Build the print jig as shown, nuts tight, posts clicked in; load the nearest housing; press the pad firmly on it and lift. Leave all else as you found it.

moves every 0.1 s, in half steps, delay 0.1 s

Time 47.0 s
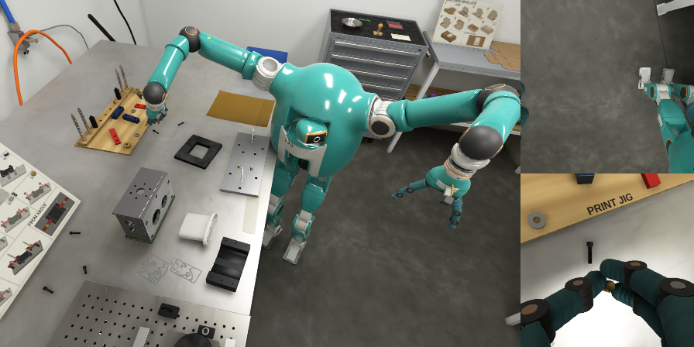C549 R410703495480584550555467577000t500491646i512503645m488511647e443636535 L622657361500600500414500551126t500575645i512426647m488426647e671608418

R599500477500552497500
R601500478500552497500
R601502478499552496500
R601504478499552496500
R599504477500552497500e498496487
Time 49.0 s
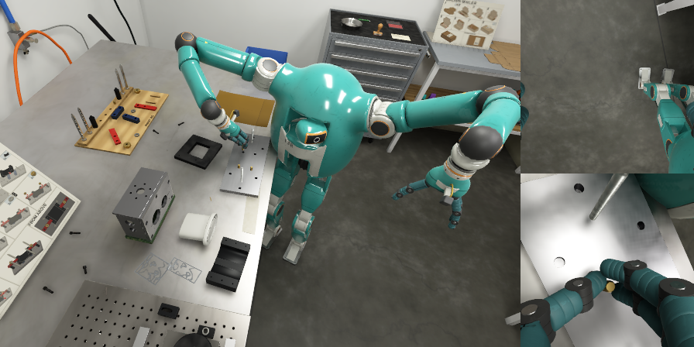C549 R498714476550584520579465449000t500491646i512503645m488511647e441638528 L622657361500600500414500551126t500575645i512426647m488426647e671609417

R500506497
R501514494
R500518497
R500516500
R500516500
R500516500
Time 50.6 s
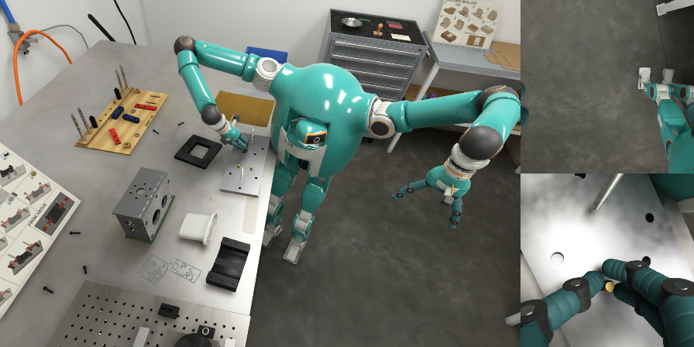C549 R498719475550584519579465449003t500488646i512505645m488513648e440640526 L622657361500600500414500551126t500575645i512426647m488426647e671609417

Ri500509501m500503499
Ri500507501m500501499
Rt500499500
R500498500
R500480500
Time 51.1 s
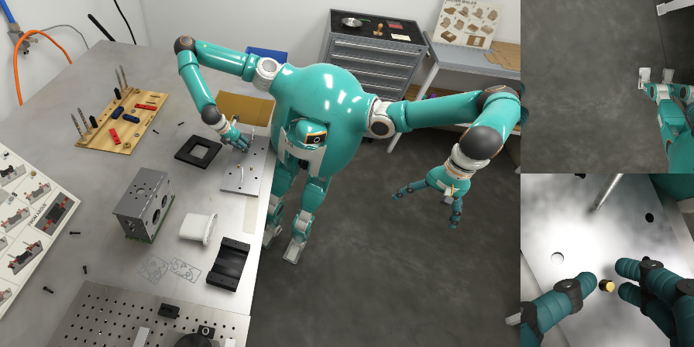C549 R498719475550584519579465449016t500483645i512515646m488516646e440640526 L622657361500600500414500551126t500575645i512426647m488426647e671609417

R500460500i500501500
R500444500
R500434500
R500430500
R500430500
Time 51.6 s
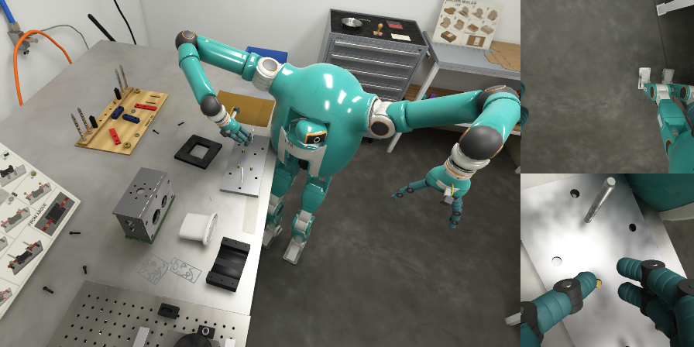C549 R498708475550584519579465449016t500483646i512516646m488516646e441636529 L622657361500600500414500551126t500575645i512426647m488426647e671609417

R500438500
R500452500
R500472500
hold
hold
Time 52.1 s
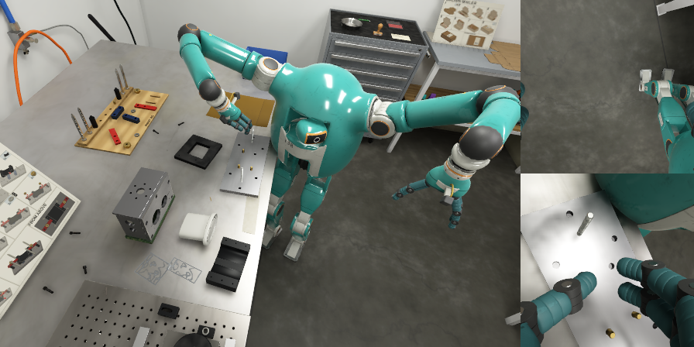C549 R498693475550584519578465449016t500483646i512516646m488516646e443632533 L622657361500600500414500551126t500575645i512426647m488426647e671609417

hold
B496498500
B485494501
B470487503
R503498510500500500500 B460483504
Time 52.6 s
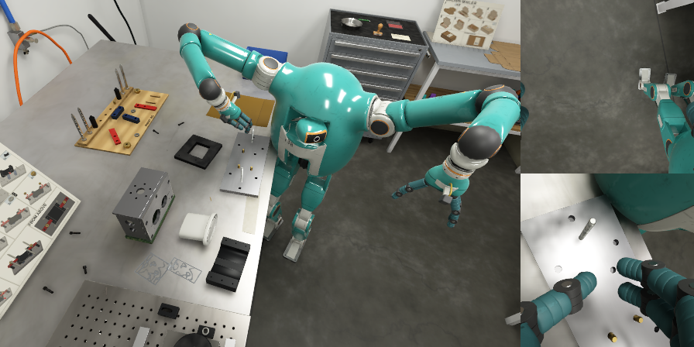C549 R499693478551584520578465449016t500483646i512516646m488516646e443632535 L623658364500600500414500551126t500575645i512426647m488426647e672609420

B457482503
B464484503
B477490502
hold
hold
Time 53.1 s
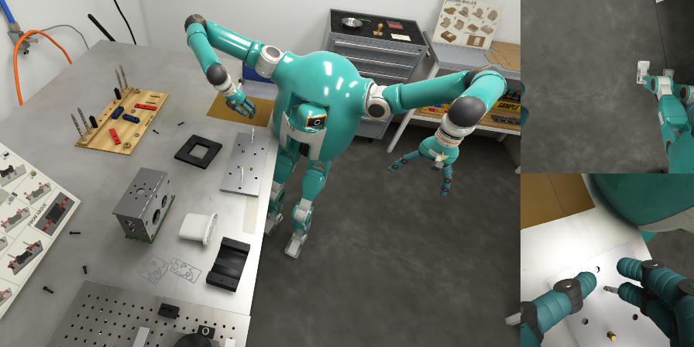C549 R502693499550584520579465450016t500483646i512516646m488516646e445632554 L627657387500600499413501550126t500575645i512426647m488426647e675609442

hold
R500500500
hold
hold
hold
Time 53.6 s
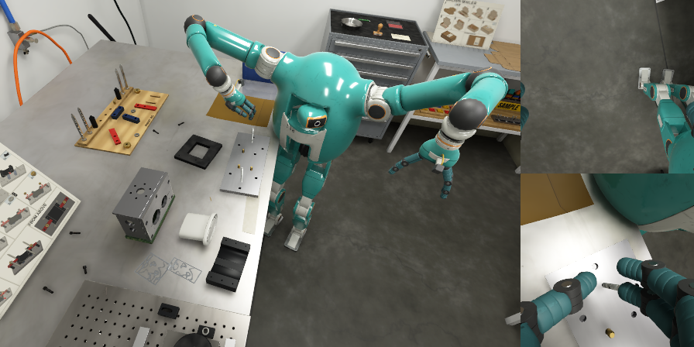C549 R502693498550584520579465450016t500483646i512516646m488516646e445632554 L627657385500600499413500550126t500575645i512426647m488426647e675609442

hold
hold
hold
R473502507497490502500i500501500
R443504514495480506500
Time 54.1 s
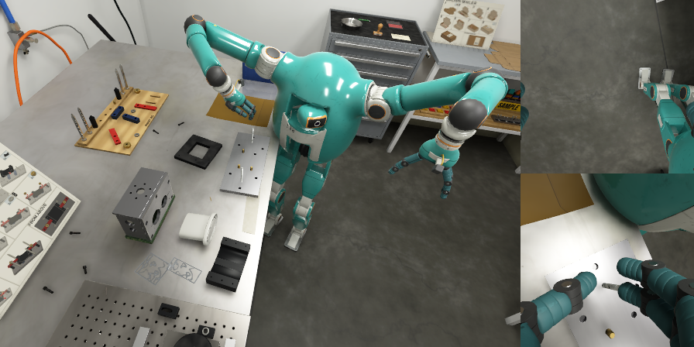C549 R501693498550584521580465451016t500483646i512516646m488516646e445632554 L627657385500600499413500550126t500575645i512426647m488426647e675609442

R420506519494474509500
R405508526493468510500
R396510527491464512500
R396510527491464512500
R397508526494464512500
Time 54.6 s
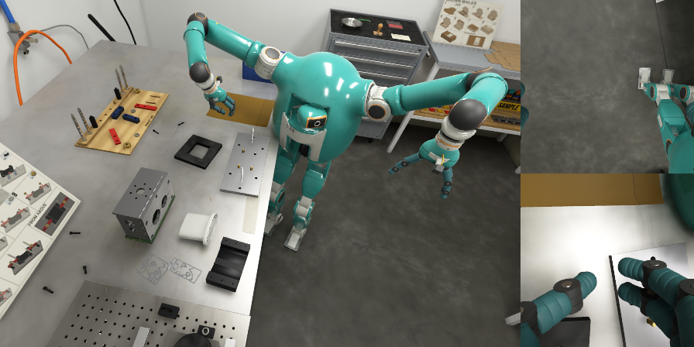C549 R476695504536590527593470478017t500483646i512517646m488516646e447633561 L627657385500600500413500550126t500575645i512426647m488426647e675609442

R396508527494464512500
R396508527495462511500
R396510527500462510500
R396510527503462510500
R395510525503462510500
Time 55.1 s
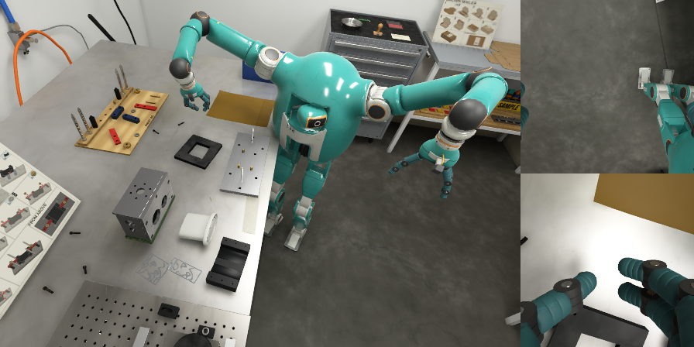C549 R448698512518593533597478511017t500483646i512517646m488516646e449633566 L627657385500600500413500550126t500575645i512426647m488426647e675609442

R396508524500460510500
R397508526502460509500
R396510527504462509500
R395512525506462508500
R393510524509462508500
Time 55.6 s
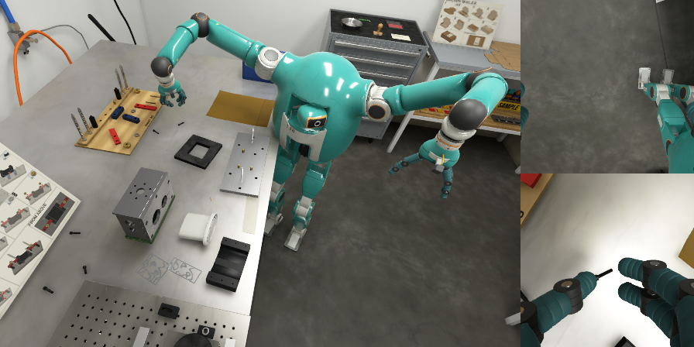C549 R419700520498592538588483544017t500483646i512517646m488516646e448634566 L627657385500600499413500550126t500575645i512426647m488426647e675609442

R395510525510462507500e494504482
R396510524510462507500
R396510524510462507500
R396512527512462509500
R395510525513462508500
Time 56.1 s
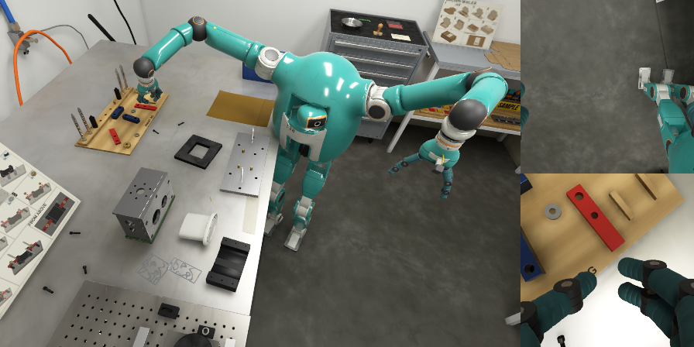C549 R390702528480588544569481570017t500483646i512517646m488516646e446636561 L627657385500600500413500550126t500575645i512426647m488426647e675609442

R393510524516464505500
R393512524519466506500
R393512524519466506500
R395512525519466506500
R395512525519466506500
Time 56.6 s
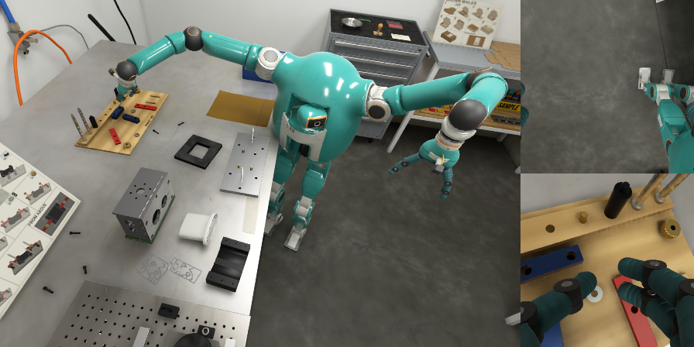C549 R361704536462579548545470584017t500483646i512517646m488516646e443642552 L627657385500600500413500550126t500575645i512426647m488426647e675609442

R399514522519466506500
R426526515514476505500
R459538508508486504500
R481528501
R494510499501496502500
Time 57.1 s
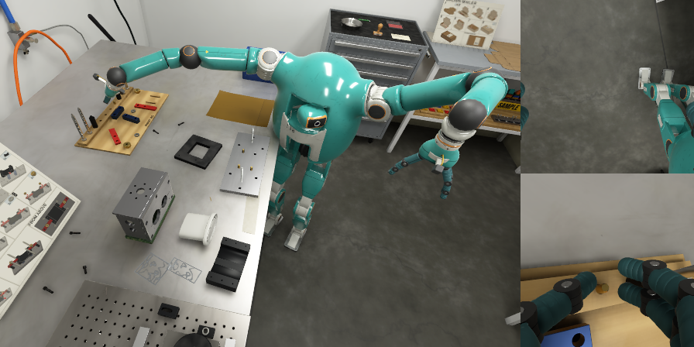C549 R342710542450572549527460587017t500483646i512517646m488516646e440655538 L627657385500600500413500550126t500575645i512426647m488426647e675609442

R499502498
hold
hold
hold
hold
hold
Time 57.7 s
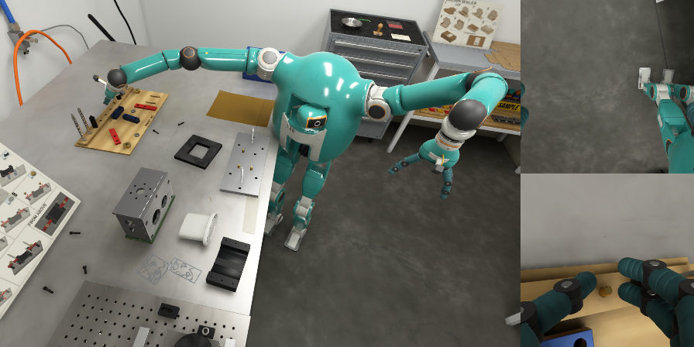C549 R341711541450571548527459587017t500483646i512517646m488516646e440656537 L627657385500600500413500550126t500575645i512426647m488426647e675609442

R499500498
hold
R499500498
hold
hold
R504514505
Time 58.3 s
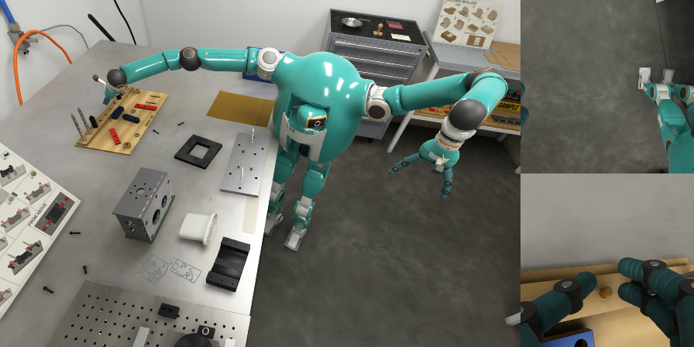C549 R341711541450571548527459587017t500483646i512517646m488516646e440657536 L627657385500600500413500550126t500575645i512426647m488426647e675609442

R504526509
R502530513
R504528512500502500500
R503516508
R501506502
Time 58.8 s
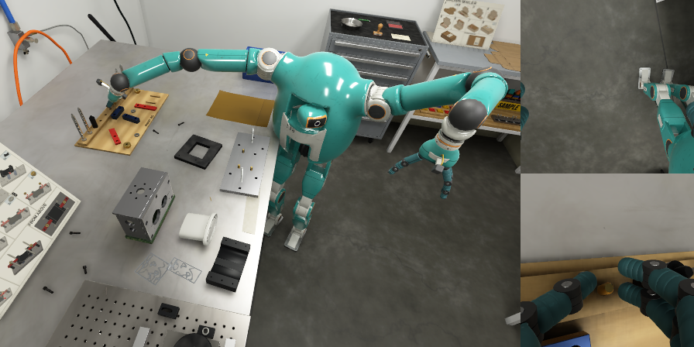C549 R342717544450571549527459587017t500483645i512517646m488516646e440659538 L627657385500600500413500550126t500575645i512426647m488426647e675609442

hold
R500500500
Rt500504500i500497500m500496500
Rt500505500i500496500
Rt500505500i500496500m500495500
Rt500505500i500496500m500495500
Rt500505500i500496500m500495500
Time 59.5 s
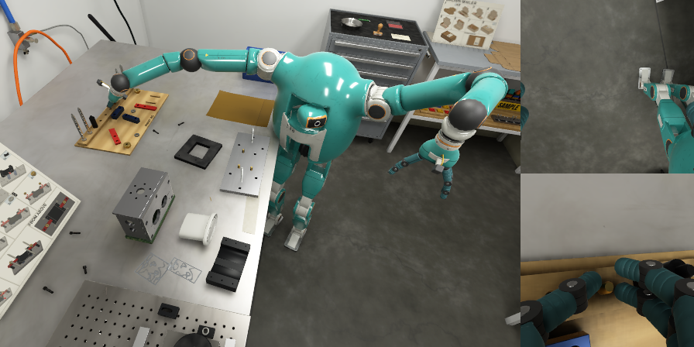C549 R342718544450571549527459587009t500487645i512514646m488513646e440659538 L627657385500600500413500550126t500575645i512426647m488426647e675609442

Rt500503500i500496500m500498500
Rt500499500i500496501m500500499
Ri500495500m500500499
Ri500495500
Rt500505499i500499499m500497500
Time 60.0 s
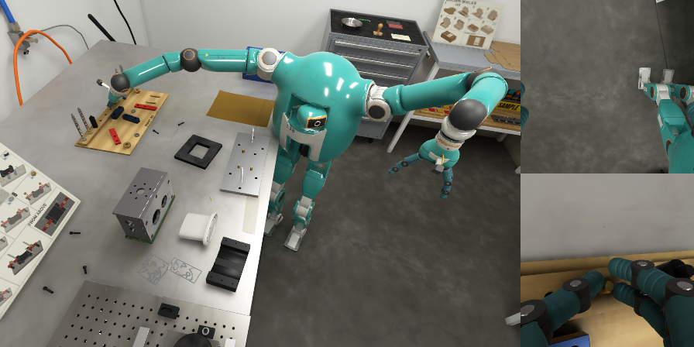C549 R342717544450571549527459587004t500489646i512508647m488511647e440659538 L627657385500600500413500550126t500575645i512426647m488426647e675609442

Rt500507498i500499499m500496499
hold
Ri500499499m500494498
hold
hold
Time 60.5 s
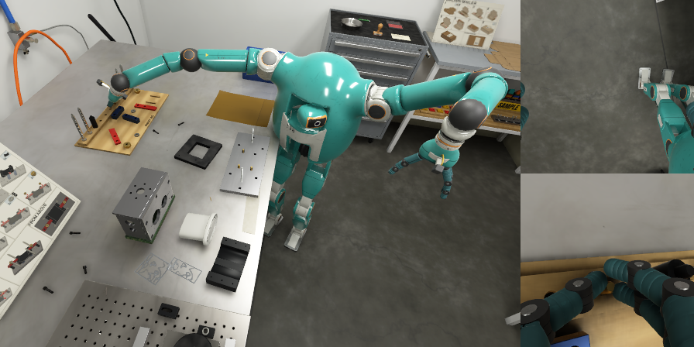C549 R342718544450571549527459587000t500491646i512505646m488511647e440659538 L627657385500600500413500550126t500575645i512426647m488426647e675609442

R500490500
R500478500
R500466500
R500464500
R500476500
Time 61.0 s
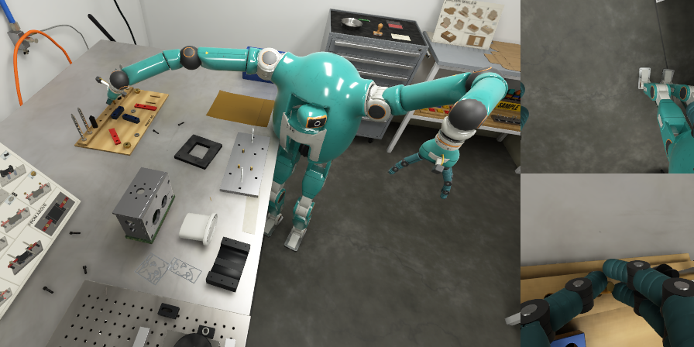C549 R342713544450571549527459587000t500491646i512505645m488511647e440656540 L627657385500600500413500550126t500575645i512426647m488426647e675609442

R500492500
hold
hold
R506472498
R518450497500504500500e503456520
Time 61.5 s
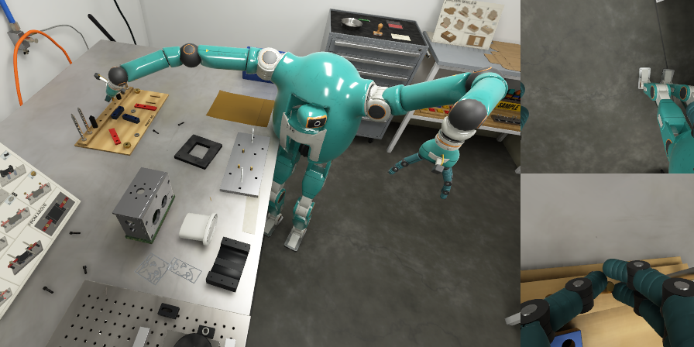C549 R342710544450571549527459587000t500491646i512505645m488511647e440654540 L627657385500600500413500550126t500575645i512426647m488426647e675609442

R552462494500518500500
R588488488500532500500
R605498485502538499500
R608502485500540497500
R609502482499540498500
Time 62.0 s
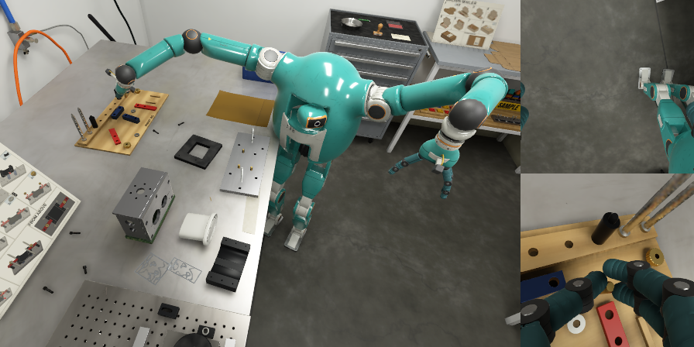C549 R362703541462571559547460579000t500491646i512505645m488511647e442644549 L627657385500600500413500550126t500575645i512426647m488426647e675609442

R609504482499542498500
R609504479500542497500
R607504476500540497500
R607504473500540497500
R606504472500542497500
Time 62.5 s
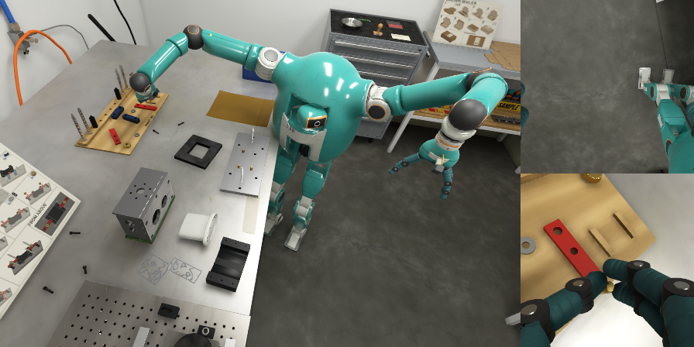C549 R392704535486572568572460557000t500491646i512505645m488511647e443641552 L627657385500600500413500550126t500575645i512426647m488426647e675609442

R605504467499542498500
R606504465498542497500e499494488
R606504465499542496500
R602504463500542497500
R602506463500542497500
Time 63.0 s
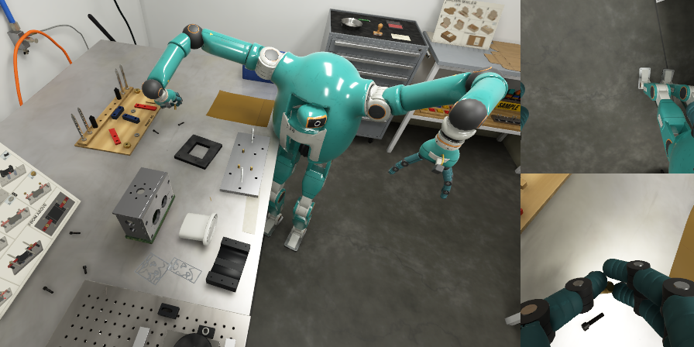C549 R421705526512573567588460527000t500491646i512505645m488511647e443640551 L627657385500600500413500550126t500575645i512426647m488426647e675609442

R602504457499542498500
R601504455499542498500
R600504454498542497500t500503499m500493497
R600504454498542497500
R600504451499542498500
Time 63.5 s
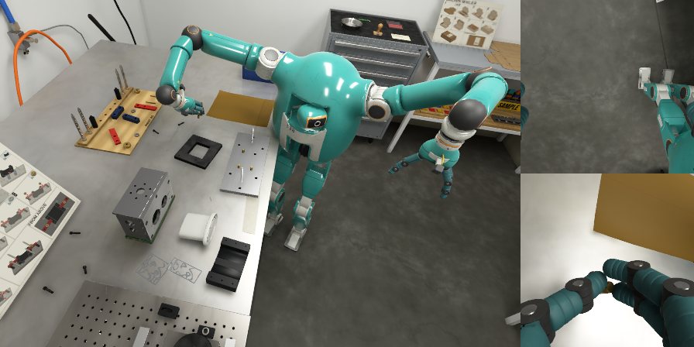C549 R449706514537573557591460493000t500491646i512505645m488511647e443641549 L627657385500600500413500550126t500575645i512426647m488426647e675609442

R598504448499542498500
R597504446499542498500e499498488
R596504444499542498500e500492490
R595502440496542498500
R594502438496542498500
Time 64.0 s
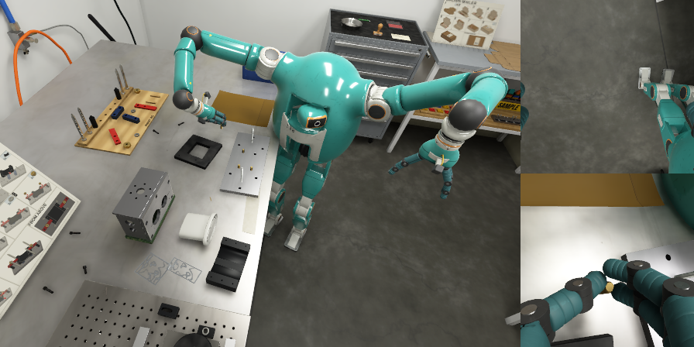C549 R476707499555574539583460460000t500491646i512505645m488510647e442640547 L627657385500600500413500550126t500575645i512426647m488426647e675609442

R593504437499542498500
R591504435499540498500
R590504434497540500500
R590504434497540500500
R584506438497538500500
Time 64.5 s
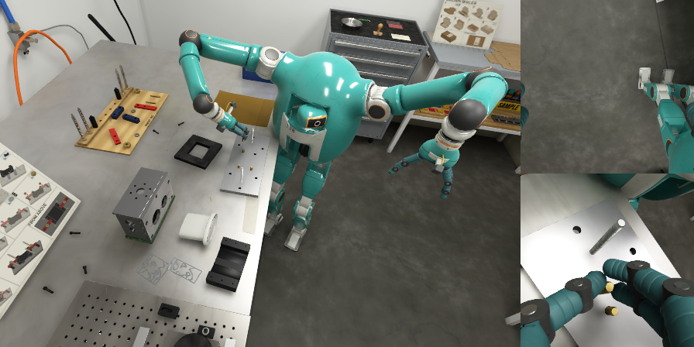C549 R500708482565575516563459434000t500491646i512505645m488510647e442641541 L627657385500600500413500550126t500575645i512426647m488426647e675608442

R560520456499528498500
R529534476498516497500
R512526489
R502510496
hold
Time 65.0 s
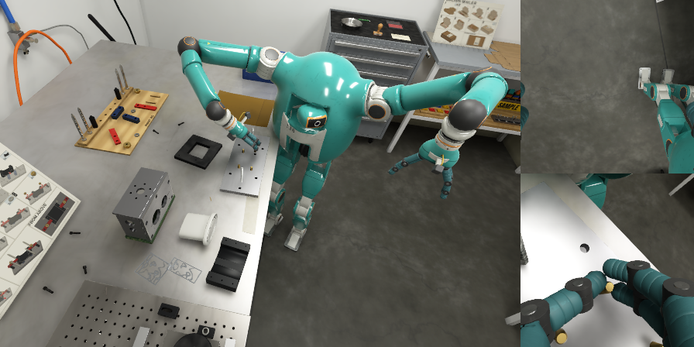C549 R511714473567574504551458425000t500491646i512505645m488510647e441645534 L627657385500600500413500550126t500575645i512426647m488426647e675608442

hold
R499506498
R499514498
R500518500
R500518500
R500516500
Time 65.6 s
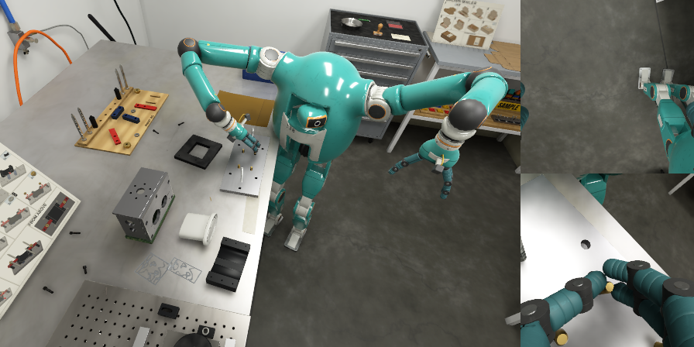C549 R511716473567574504551458425000t500491646i512505645m488510647e441646533 L627657385500600500413500550126t500575645i512426647m488426647e675608442

R500514500
R500510500
hold
hold
hold
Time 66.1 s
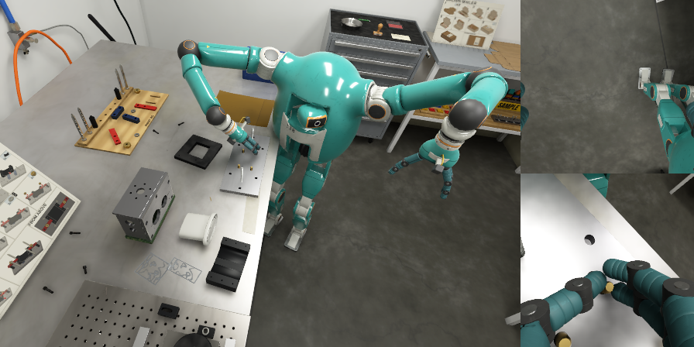C549 R511719473567574504551458425000t500491646i512505645m488510647e441648532 L627657385500600500413500550126t500575645i512426647m488426647e675608442

Rt500502499m500497499
Rt500501500m500499500
Rt500498500i500502500m500502500
Rt500497500i500503500m500503500
Rt500496499i500505500m500504499
Rt500493500i500508501m500506500
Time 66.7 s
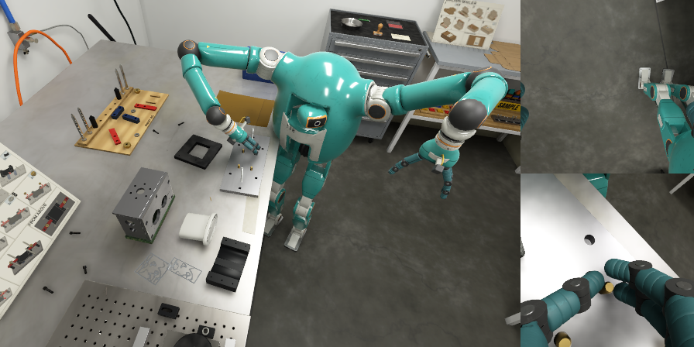C549 R511719473567574504551458425004t500488646i512507645m488513647e441648532 L627657385500600500413500550126t500575645i512426647m488426647e675608442

Rt500495500i500507501m500503500
Ri500506501m500501500
hold
hold
R500492500
R500478500e501482502
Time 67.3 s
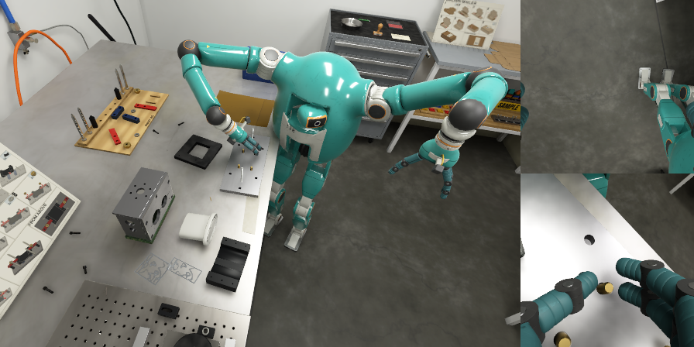C549 R511719473567574504551458425015t500483646i512515646m488516646e441648532 L627657385500600500413500550126t500575645i512426647m488426647e675608442

R500468500
R500466500
R500474500
R500488500
hold
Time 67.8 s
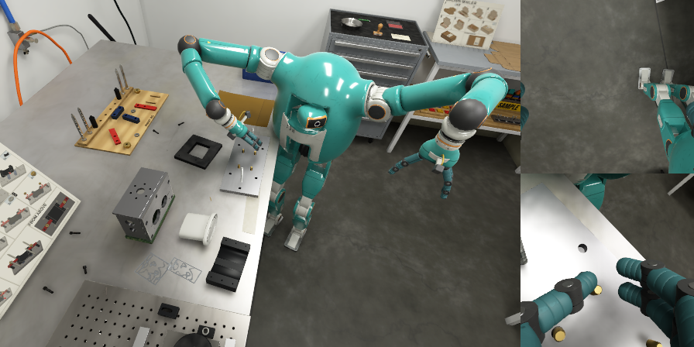C549 R511712473567574504551458425016t500483646i512515646m488516646e441643534 L627657385500600499413500550126t500575645i512426647m488426647e675609442

hold
hold
R476498508494492505500t500492500i500509500m500508500
R447494516486482508500t500491500m500509500
R422492525480474510500i500508500
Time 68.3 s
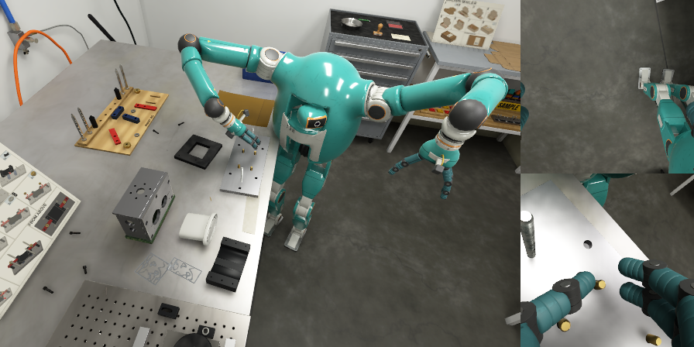C549 R508711474565576504555456429023t500479646i512519646m488520646e441643535 L627657385500600500413500550126t500575645i512426647m488426647e675609442

R405492530477470512500
R401490531475468513500m500501500
R401490531475466513500
R401492531475464513500
R399494532478464514500
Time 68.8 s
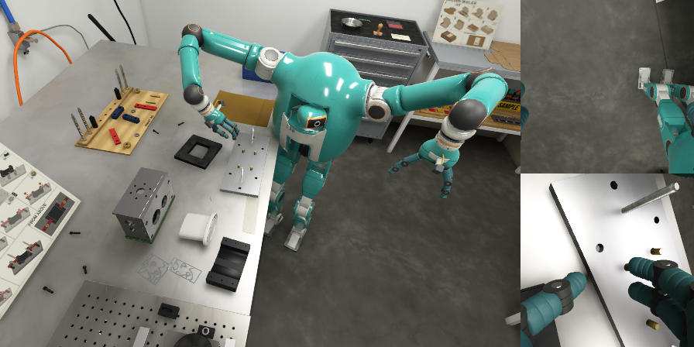C549 R481709483555584503577451459034t500474646i512525646m488525647e443639550 L627657385500600500413500550126t500575645i512426647m488426647e675609442

R401494531478464514500
R401494531479462515500
R399496532481462514500
R399496532481462514500
R399496532482462516500
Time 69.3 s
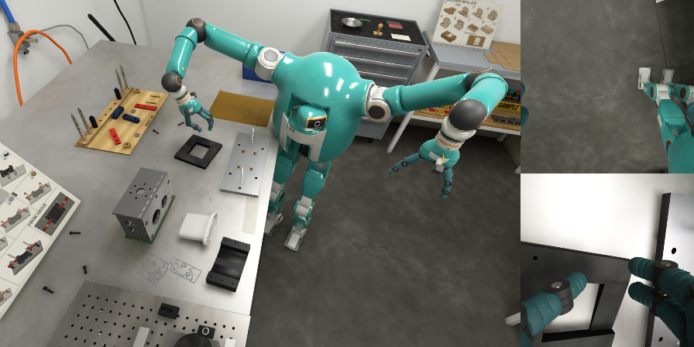C549 R454707492542590503591458498034t500474646i512525646m488525647e446637559 L627657385500600500413500550126t500575645i512426647m488426647e675609442

R399498532483462515500
R401498531485460513500
R401500531486458515500
R401500531487458517500
R401502531489460515500e500500490
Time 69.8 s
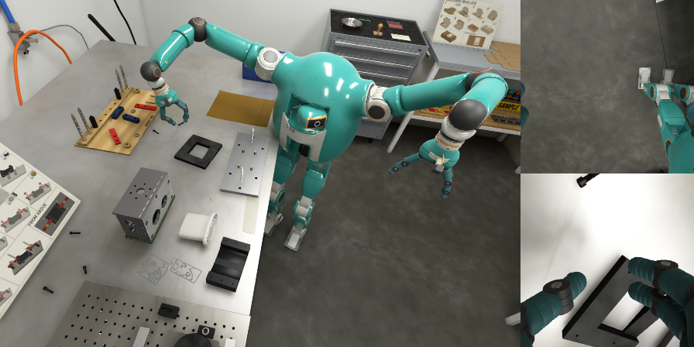C549 R426707501529596503589472537034t500474646i512525646m488525647e446637562 L627657385500600500413500550126t500575645i512426647m488426647e675609442

R401502531488460514500e496500488
R400502529486458515500
R399506532490458517500
R401504531493458518500
R401506531495458516500
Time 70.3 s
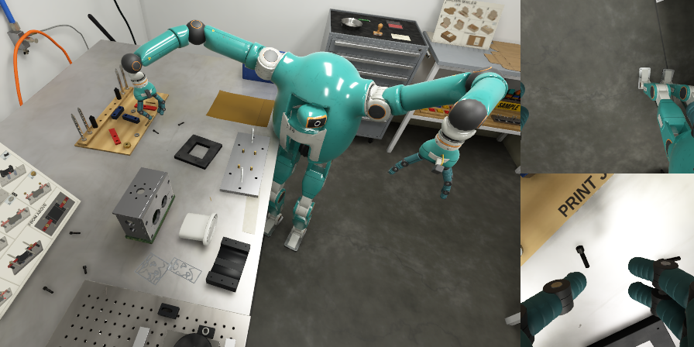C549 R398707510515599502570488570034t500474646i512525646m488525647e445639558 L627657385500600500413500550126t500575645i512426647m488426647e675609442

R400506529496458515500
R401508528496460515500
R407510526496462515500
R433522520497470512500
R461536511499482508500
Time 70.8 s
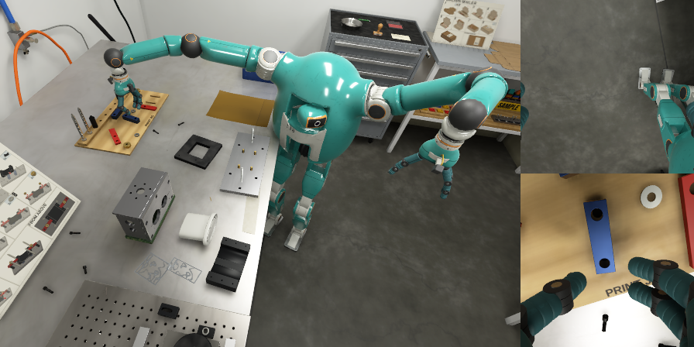C549 R372709519502600501541498591034t500474646i512525646m488525647e441647545 L627657385500600500413500550126t500575645i512426647m488426647e675609442

R481530504499492506500
R493512500
hold
hold
R500514500
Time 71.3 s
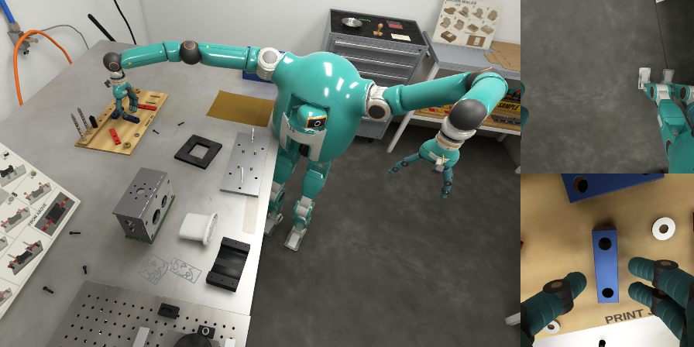C549 R368714520499600501535500594034t500474646i512525646m488525647e441652540 L627657385500600500413500550126t500575645i512426647m488426647e675609442

R502530499
R500536497
R499530498
R500518500
hold
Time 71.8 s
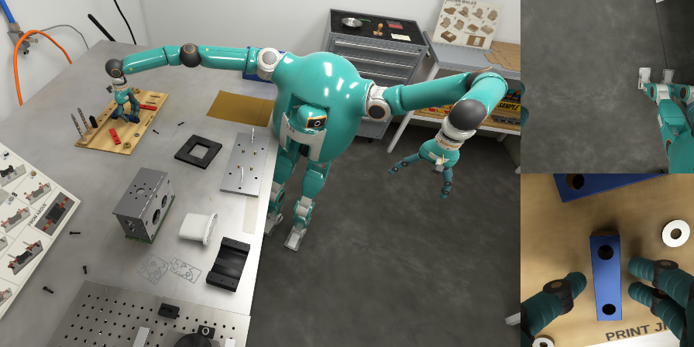C549 R368721519499600501535500594034t500474646i512525646m488525647e440655540 L627657385500600500413500550126t500575645i512426647m488426647e675609442

hold
Rt500505500i500496500m500496500
Rt500506500m500495500
Rt500506500i500496500m500495500
Rt500506500i500496500m500495500
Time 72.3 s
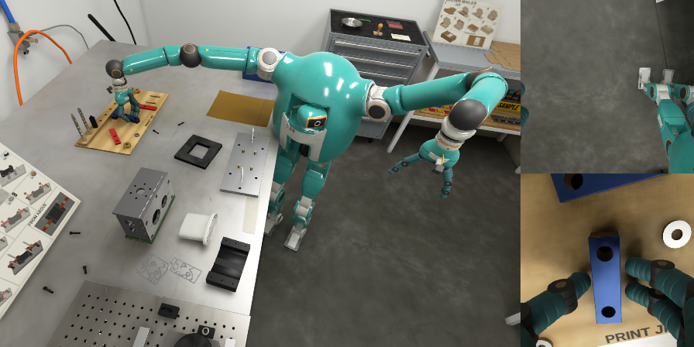C549 R368721520499600501535500594026t500479646i512522646m488522647e440655540 L627657385500600500413500550126t500575645i512426647m488426647e675609442

Rt500506500i500496500m500495500
Rt500501499i500496500m500495500
Rt500500499i500496500m500499500
Rt500505498i500499499m500498499
Rt500511497i500496499m500495498
Rt500515495i500493497m500491497
Rt500515495i500491497m500489497
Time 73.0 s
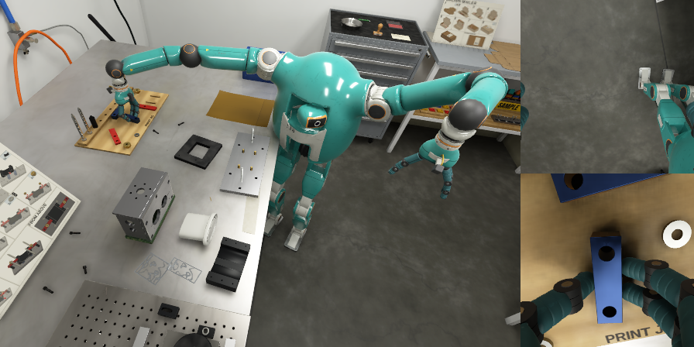C549 R368721519499600501535500594018t500484645i512518646m488518647e440655540 L627657385500600500413500550126t500575645i512426647m488426647e675609442

Ri500490497m500489496
Rt500513495
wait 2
R500490500
R500478500
R500464500
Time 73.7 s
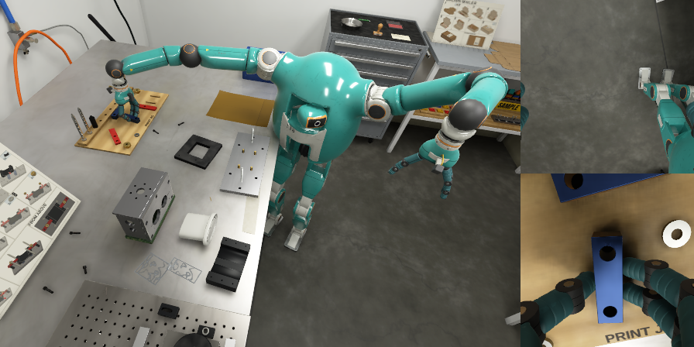C549 R369721519499600501535500594017t500484646i512518646m488518647e440655540 L627657385500600500413500550126t500575645i512426647m488426647e675609442

R500460500
R500472500
hold
hold
hold
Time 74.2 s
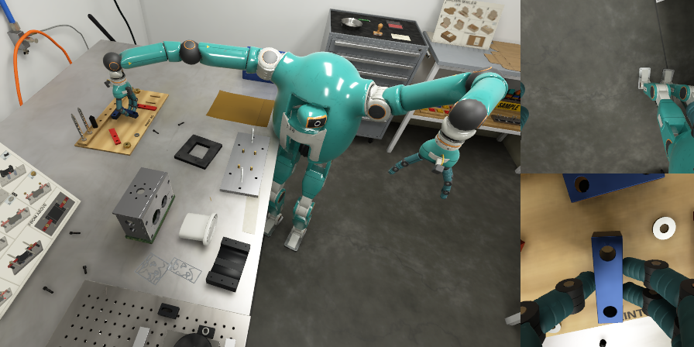C549 R368714519499600501535500594017t500484646i512518646m488518647e441651540 L627657385500600500413500550126t500575645i512426647m488426647e675609442

R522494489500484500500
R545492477500468500500
R566488469500454500500
R580488461499444498500
R587486456499438498500e516462548
